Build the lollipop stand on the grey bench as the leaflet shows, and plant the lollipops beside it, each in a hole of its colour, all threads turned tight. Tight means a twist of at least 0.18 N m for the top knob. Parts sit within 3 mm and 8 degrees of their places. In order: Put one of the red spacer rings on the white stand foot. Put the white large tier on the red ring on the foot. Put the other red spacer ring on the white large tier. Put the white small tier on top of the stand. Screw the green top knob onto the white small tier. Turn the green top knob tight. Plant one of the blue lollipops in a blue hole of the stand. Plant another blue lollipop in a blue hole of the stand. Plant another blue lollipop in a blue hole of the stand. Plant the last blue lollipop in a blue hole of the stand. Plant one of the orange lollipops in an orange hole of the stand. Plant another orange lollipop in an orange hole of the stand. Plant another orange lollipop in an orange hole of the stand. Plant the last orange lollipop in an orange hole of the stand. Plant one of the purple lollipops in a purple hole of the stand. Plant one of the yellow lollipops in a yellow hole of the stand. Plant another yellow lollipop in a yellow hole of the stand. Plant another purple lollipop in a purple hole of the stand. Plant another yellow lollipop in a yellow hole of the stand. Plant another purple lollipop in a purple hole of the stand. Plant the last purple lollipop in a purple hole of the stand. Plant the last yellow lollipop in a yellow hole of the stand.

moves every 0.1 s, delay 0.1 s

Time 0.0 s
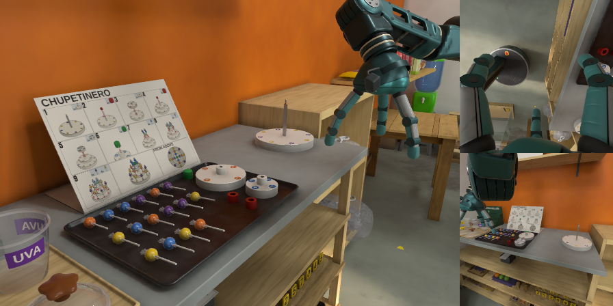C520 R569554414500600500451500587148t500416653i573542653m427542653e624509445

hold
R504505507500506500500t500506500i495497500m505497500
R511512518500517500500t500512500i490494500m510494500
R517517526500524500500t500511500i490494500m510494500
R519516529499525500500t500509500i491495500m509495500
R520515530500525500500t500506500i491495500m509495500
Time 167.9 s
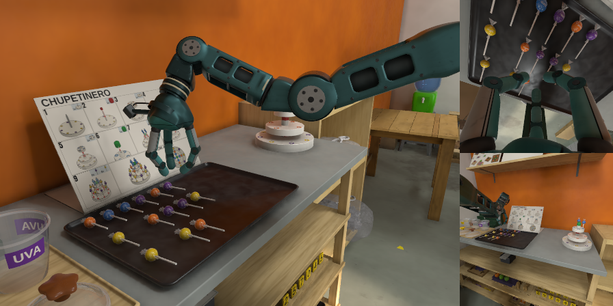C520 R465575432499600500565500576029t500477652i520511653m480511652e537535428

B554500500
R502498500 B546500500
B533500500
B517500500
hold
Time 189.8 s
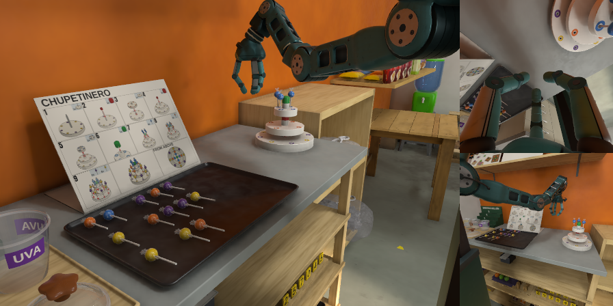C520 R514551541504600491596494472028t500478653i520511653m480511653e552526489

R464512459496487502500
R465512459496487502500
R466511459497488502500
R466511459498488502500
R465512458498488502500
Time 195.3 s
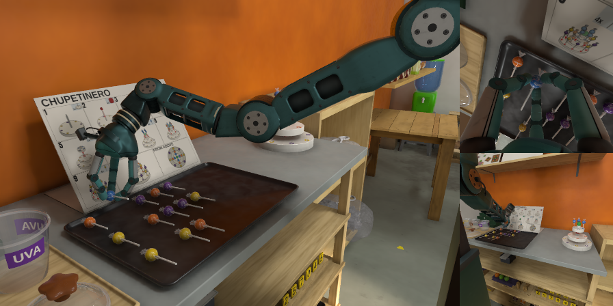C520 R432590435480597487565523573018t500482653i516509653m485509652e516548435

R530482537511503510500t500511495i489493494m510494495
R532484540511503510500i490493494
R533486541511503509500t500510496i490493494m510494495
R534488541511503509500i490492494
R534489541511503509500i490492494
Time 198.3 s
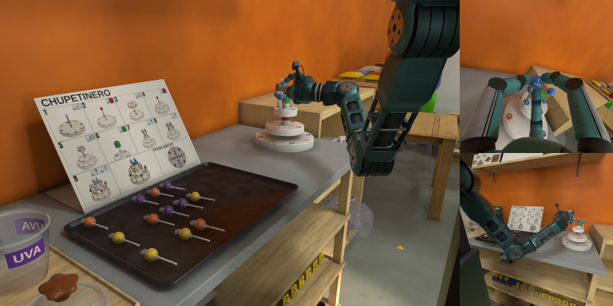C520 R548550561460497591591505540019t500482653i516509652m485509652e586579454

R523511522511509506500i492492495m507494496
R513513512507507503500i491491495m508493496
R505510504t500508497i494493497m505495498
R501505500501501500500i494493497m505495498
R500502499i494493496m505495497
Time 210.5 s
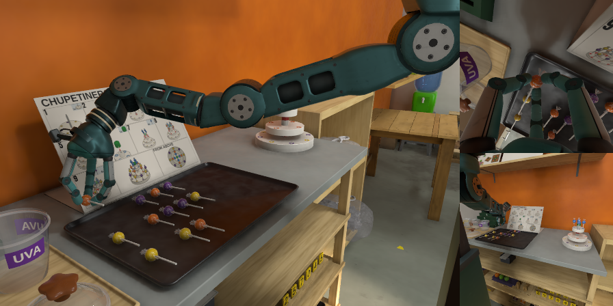C520 R422587422485597481567524571019t500482653i516509652m485509652e507538431

Ri493494497
Ri493494497
R500500500i493494496
Ri493494496
Ri493494496
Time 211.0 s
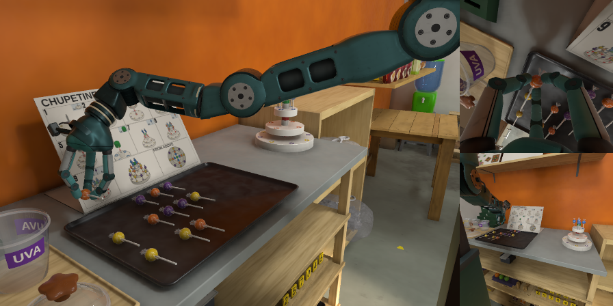C520 R422585422485597481567524571019t500482653i516509653m485509652e507534431

R505500508501500501500i493494496
R516500524504499502500i493494496
R526500537506499504500i493494496
R532499542506499505500t500508496i492493495m507495496
R535499542507499506500t500509496i491492495m508494496
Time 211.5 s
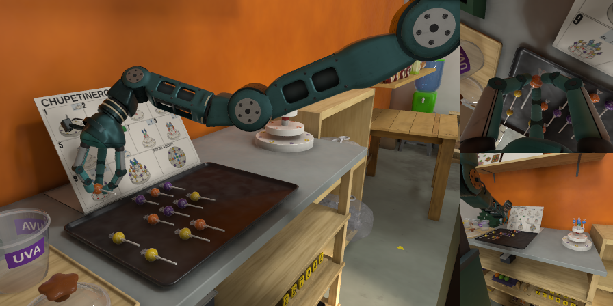C520 R428584431482597486565523572019t500482653i516509652m485509652e513544434

R535499541508500507500t500510496i490492494m510494495
R536499541508501507500i490492494m510494495
R536499541508501508500i490492494
R537498541508501508500i490492494m509494495
R537498540508501508500i490492494m509494495
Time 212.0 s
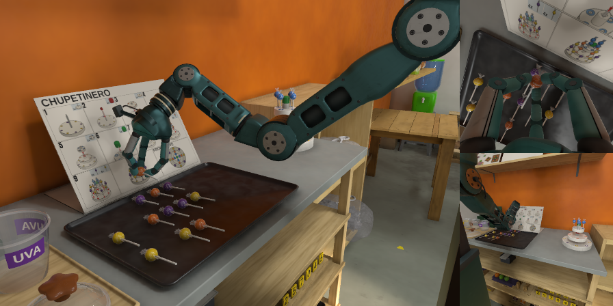C520 R447584454468595500563522575018t500482653i515509652m485508652e530562441

R537498539509501508500i490491494m509493495
R538498539509502509500i490491494m509494495
R538498538509502509500i490491494m509494495
R538498538509502508500i490491494m509493495
R538498538509503508500i491491494m509493495
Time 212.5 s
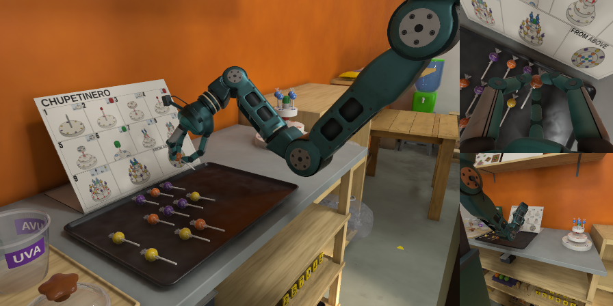C520 R467582475452587516561520577018t500482653i515509652m485508652e547573445

R539498537509504508500t500509496i491492495m508494496
R540497536510504508500t500508496i493493496m506496497
R540496535510504507500i492492495m507495496
R541497535510504507500t500510496i491491495m508494496
R541497535510504507500t500508496i493493496m506495497
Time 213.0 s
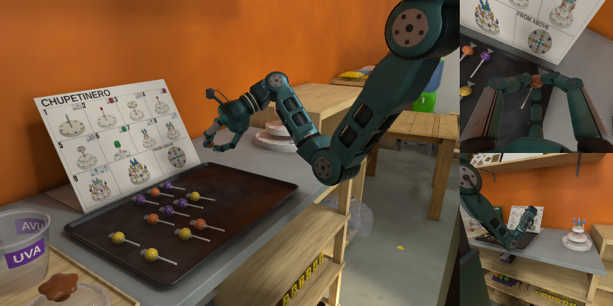C520 R488580496441574533563516576018t500482652i515509652m485509652e563579446

R541497535510505507500t500508497i494493497m505496498
R541497534511505507500i494493496m505496497
R541496534511506507500i493493496m505496497
R542496533510506507500i493493496m505496497
R542496533510506507500i493493496m505496498
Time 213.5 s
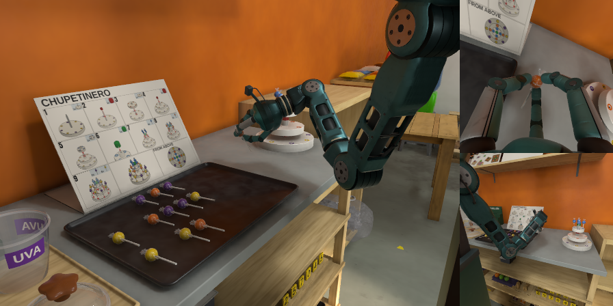C520 R510578515436557551568511573019t500482653i515509652m485509652e576582445

R542497533511506508500t500508496i494493496m505496498
R542497532511507508500t500509496i493492496m506495497
R543497532511507507500i492492496m507495497
R543497532512507507500i492492495m507494496
R543498532512508508500i493492495m506495497
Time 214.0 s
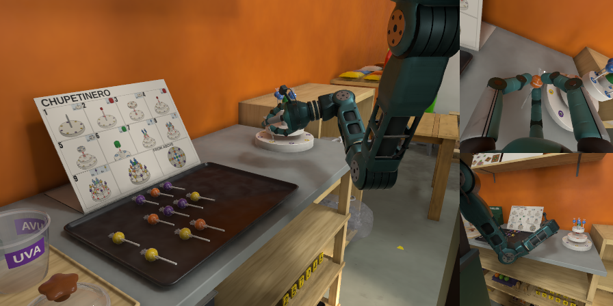C520 R533575533436536568574507566019t500482652i515509652m485509653e585583446

R543499532512508508500i493492495m506495497
R543500532512508508500i492491495m507494496
R543501532513509509500t500510495i491491494m508493495
R542506531515510510500i491491494m508493495
R538510528515510510500i491490495m508493496
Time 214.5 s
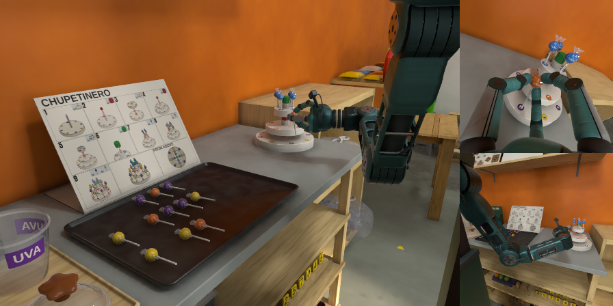C520 R555574549442512580581506558018t500482652i515509652m485509652e592581450

R527515521512509508500i491491495m508494496
R516516513508507505500t500509496i491491495m507494497
R507512505i492492495m506495497
R502507501t500507497i494493496m504496498
R500503499i494493496m505496498
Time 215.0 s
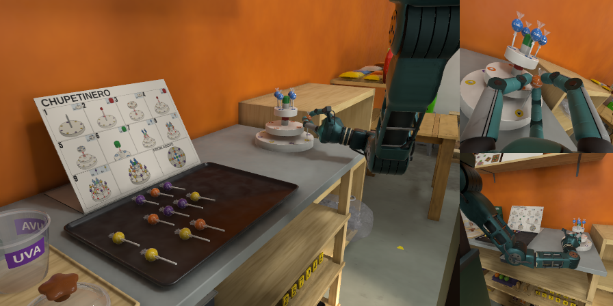C520 R570580561454486588588507547018t500482652i515509652m485509652e596577455

Rt500508497i494493496m505496498
Ri494492496m505496497
Ri494492496m505495497
Ri494492496m505495497
R500500500i494492496m504496498
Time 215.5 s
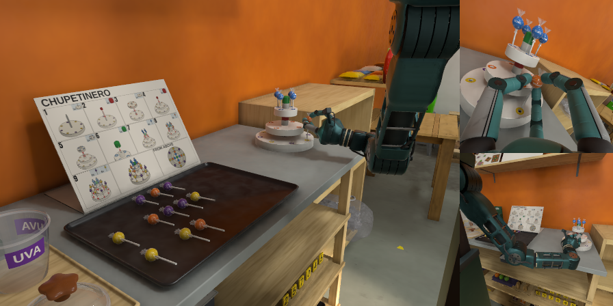C520 R570581561455486588588507546019t500482652i515509652m485509653e596578455

R500501500t500509496i494492496m504496498
R500503500i494492496m504496498
R500504499i494492496m505495497
R501505499i494492496m505495497
R501505499i494492496m505495497
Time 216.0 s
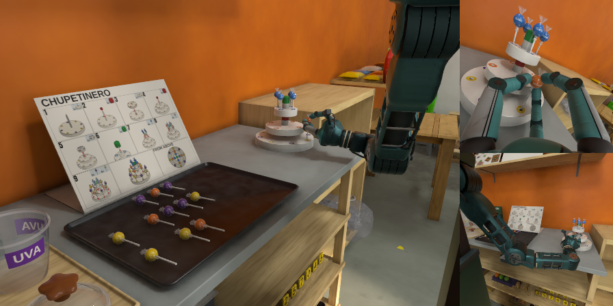C520 R570583560455486588588507546019t500482652i515509652m485509653e596577455

R500505500i494492496m504496498
R499505500i494492496m504496498
R499505500i494492496m504495498
R500506500i494493496m504495497
R500505500i494493496m505495497
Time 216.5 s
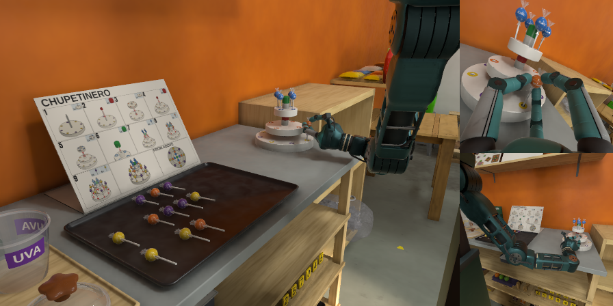C520 R570586560455486588588507546019t500482652i515509652m485509653e596577456

R500503500i494493496m504495497
Ri494493496m504495498
Ri494493496m504495498
Ri494493496m504495498
Rt500506498i496495498m503497499
Rt500502499i499498499m501499499
Rt500499500i501500500m499500500
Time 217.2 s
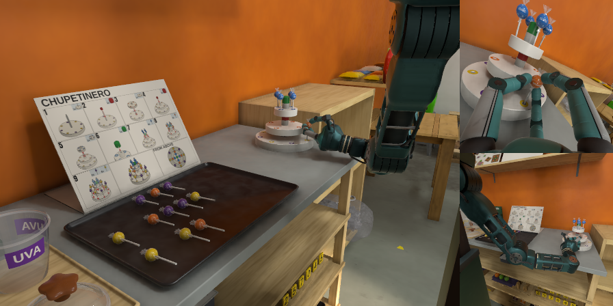C520 R570587560455487588588507546019t500482653i516509652m484509653e596577457

Rt500499500i501501500m499501500
Rt500498500i502501500m498501500
Rt500498500i502501500m498501500
Rt500497500i503501500m497502500
Ri501501500m498501500
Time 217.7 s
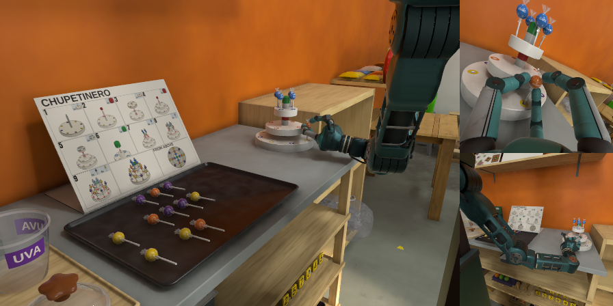C520 R570587560455487588588507546025t500479653i518510652m482510653e596577457

hold
hold
R500501499
R501504498497500499500i501500500
R503506495493500497500t500498500i503502500m497501500
R506502490490499496500t500497500
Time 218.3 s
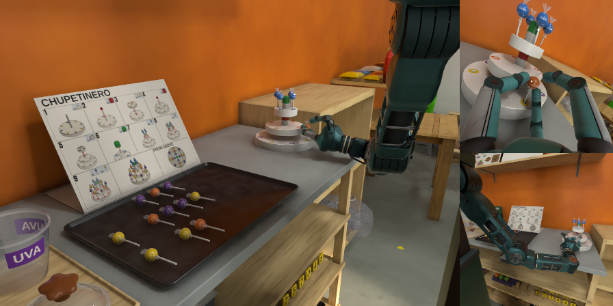C520 R571588560455488588588507546028t500477653i519511652m481511653e596577456

R508496486487498495500
R506489486480498493500
R503483488474500492500
R502479489470505494500
R502479491469510497500
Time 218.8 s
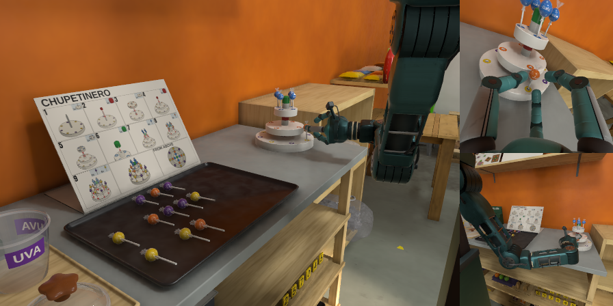C520 R573585554454521586589511545034t500474653i522513652m478513653e596580449

R501480496469515501500
R501482502470518506500
R499485509472521510500
R496488516475523512500
R494492522478525514500
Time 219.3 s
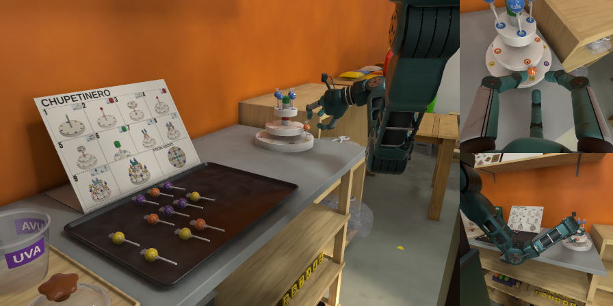C520 R575576553473565571595532507034t500474653i522513652m478513653e595577457

R492495521480527514500
R490495510481529511500
R489495498481530507500
R492498489479528504500
R496503488475525503500
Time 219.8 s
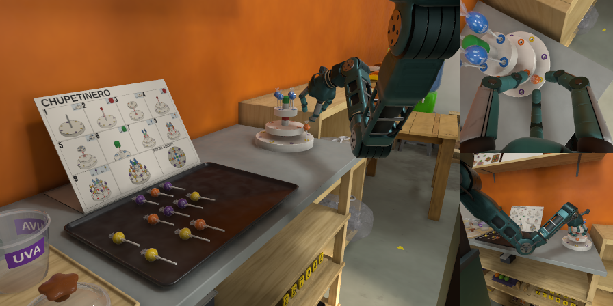C520 R571573559489585551574542447034t500474653i522513652m478513653e588570467

R498509502471522504500
R499513515471519505500
R499515518476515504500
R499515513483511502500
R499511506491506501500
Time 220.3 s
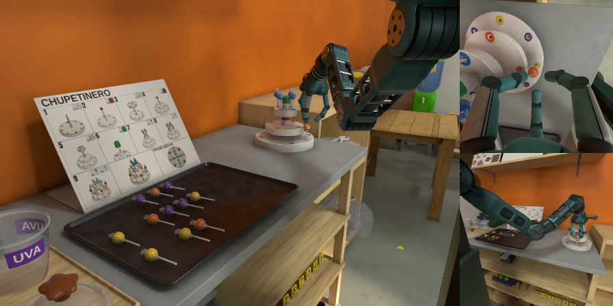C520 R570578560495599511546513412034t500474653i522513652m478513653e583555482

R500507501t500505500i497498500m504498500
Rt500506500i496498500m505497500
R500502500t500506500i496498500m505497500
Rt500506500i496498500m505497500
Rt500506500i496498500m505497500
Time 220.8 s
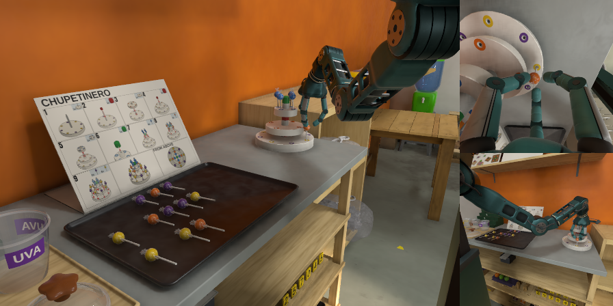C520 R570582562494600500539502408025t500480653i519511652m482510653e582551485

Rt500506500i496498500m505497500
Rt500506499i496497500m505497499
Rt500506499i496497500m505497499
Rt500506500i496497500m505497500
Rt500500499i495497500m501500500
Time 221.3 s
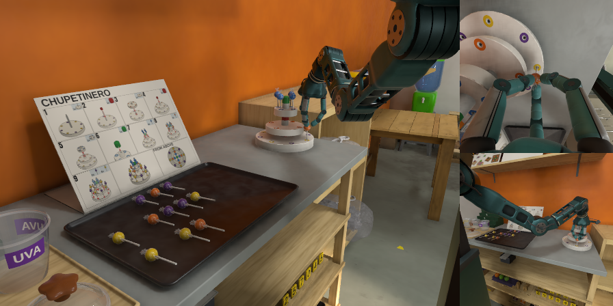C520 R569583562494600500539503408010t500488653i513508653m488507653e582551485

Rt500499499i495497500
Ri495497500
Ri495497500
Rt500502499i497498498m504497498
Rt500504499i496498497m506496497
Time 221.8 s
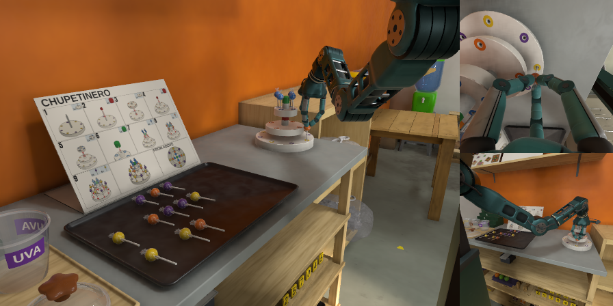C520 R570583562494600500539503408007t500487653i508504654m488507653e582551485

R500500500t500504498
Ri496498497
hold
hold
R500488500
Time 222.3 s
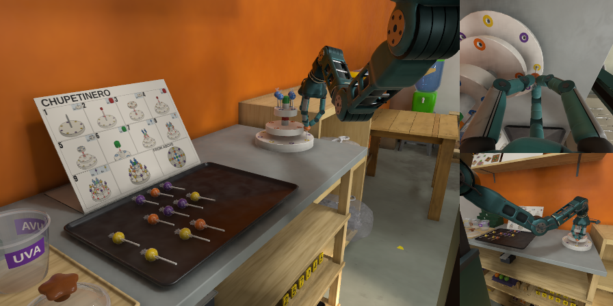C520 R570583562494600500539502408006t500488652i507504652m489507653e582551485

R500478499
R499478498
R498486496
R498492496
R498496497
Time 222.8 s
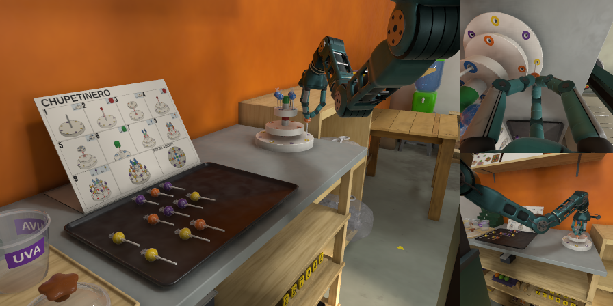C520 R569575561494600500539503408004t500488652i506503651m489506653e582549486

hold
hold
hold
R495481487501500495500
R488463477501499491500
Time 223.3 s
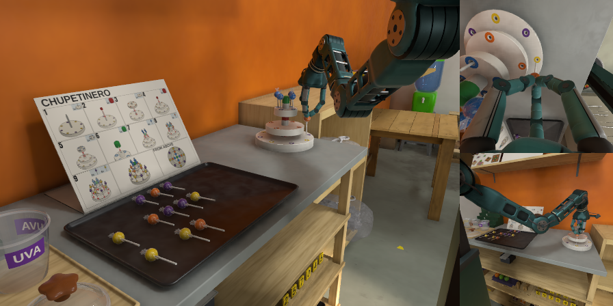C520 R569573559495600500539502408004t500488652i506503651m489506653e582549486

R473461483498493496500
R459469496494488502500
R451480509494487505500
R451491516497489504500
R462504516502493500500
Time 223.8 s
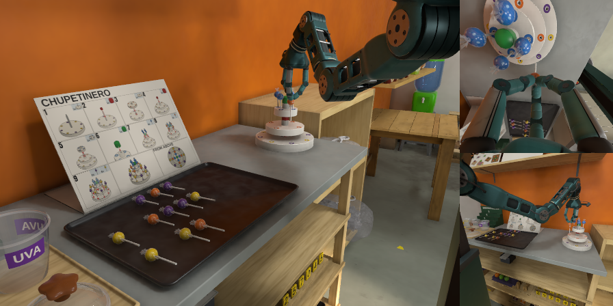C520 R553558555497600495552497415004t500488652i506503651m489506653e572539491

R475514513506496497500
R488514507505499497500
R496509503
R501505501
hold
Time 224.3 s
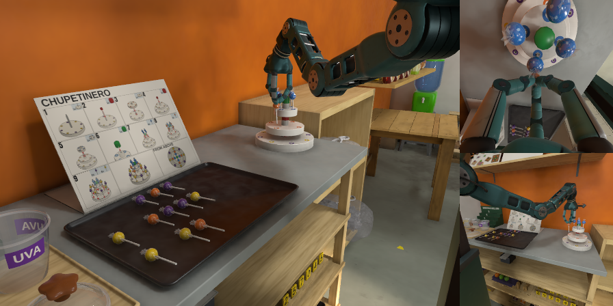C520 R541562561500600499558499418004t500488652i506503651m489506653e565535491

hold
hold
hold
R500500500
R500501500
R500503501
